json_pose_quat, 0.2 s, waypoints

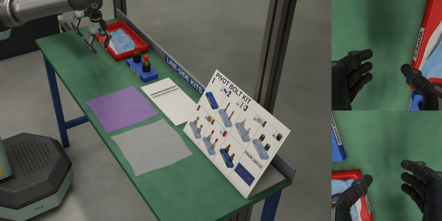R 485 -213 145, 1 1 -100, -100 3 -1, 47, tips 0 -33 145, 23 32 147, 0 32 147, -23 32 146. L 491 -27 145, 0 1 -100, 100 -1 0, 48, tips 0 33 145, 23 -31 147, 0 -32 147, -23 -32 147. Base. Camera -167 -1887 1224, 40 65 -64, 85 -52 0
{"right": {"position": [0.485, -0.213, 0.145], "rotation": [0.005, -0.697, 0.717, 0.000], "gripper": 0.047, "thumb": [0.000, -0.033, 0.145], "index": [0.023, 0.032, 0.147], "middle": [0.000, 0.032, 0.147], "ring": [-0.023, 0.032, 0.146]}, "left": {"position": [0.491, -0.027, 0.145], "rotation": [0.003, -0.710, -0.704, -0.002], "gripper": 0.048, "thumb": [0.000, 0.033, 0.145], "index": [0.023, -0.031, 0.147], "middle": [0.000, -0.032, 0.147], "ring": [-0.023, -0.032, 0.147]}, "base": [0.000, 0.000, 0.000]}

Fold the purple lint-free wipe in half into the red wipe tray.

{"right": {"position": [0.458, -0.244, 0.142], "rotation": [0.002, -0.697, 0.717, 0.002], "gripper": 0.048, "thumb": [0.000, -0.034, 0.145], "index": [0.023, 0.032, 0.146]}, "left": {"position": [0.463, -0.057, 0.143], "rotation": [0.003, -0.710, -0.704, 0.000], "index": [0.023, -0.032, 0.147]}}
